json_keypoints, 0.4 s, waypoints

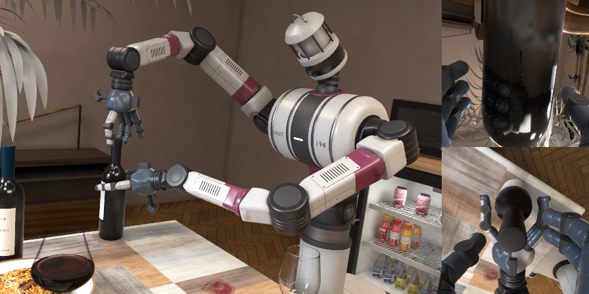R 626 -324 300, 0 0 -100, -83 -56 0, 64, tips 0 -43 145, 23 38 146, 0 39 147, -23 93 136. L 628 -326 167, 45 -85 -25, 88 47 0, 103, tips 0 61 145, 23 -58 147, 0 -60 147, -23 -59 147. Camera 1203 914 540, -60 -78 -17, -80 59 10
{"right": {"points": [625.8, -323.8, 419.7, 660.2, -300.3, 299.6, 590.9, -347.4, 299.8], "thumb": [0.0, -42.5, 144.7], "index": [23.0, 37.5, 146.3], "middle": [0.0, 38.9, 146.8], "ring": [-23.0, 93.2, 136.4]}, "left": {"points": [573.2, -222.9, 196.6, 682.1, -296.7, 166.6, 573.4, -354.4, 166.6], "thumb": [0.0, 61.1, 145.3], "index": [23.0, -58.3, 146.7], "middle": [0.0, -59.7, 146.5], "ring": [-23.0, -58.9, 146.8]}}

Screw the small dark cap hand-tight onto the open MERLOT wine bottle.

{"right": {"points": [594.7, -315.6, 469.3, 634.9, -287.6, 350.8, 572.2, -352.4, 348.6], "thumb": [0.0, -44.8, 144.8], "index": [23.0, 43.5, 146.2], "middle": [0.0, 43.7, 146.6], "ring": [-23.0, 102.7, 129.5]}, "left": {"points": [543.9, -177.6, 206.4, 657.7, -248.0, 176.6, 541.5, -311.3, 176.5], "thumb": [0.0, 66.5, 145.1], "index": [23.0, -64.1, 146.7], "middle": [0.0, -64.2, 146.0], "ring": [-23.0, -63.6, 146.3]}}
